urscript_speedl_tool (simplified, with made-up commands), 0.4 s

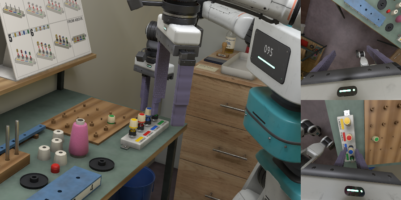R 62 612 1520, 0 100 0, -76 0 65, 35. L 73 354 908, 0 100 0, -23 0 97, 128. Camera 696, 4 36 93, 99 -11 0

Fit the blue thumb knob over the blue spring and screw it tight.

right: speedl(in_tool([0.000, 0.000, 0.000, 0.00, 0.00, -0.03]), a=5)
right: rq_move(255)
left: speedl(in_tool([0.000, 0.000, 0.000, 0.00, 0.00, 0.00]), a=5)
left: rq_move(0)
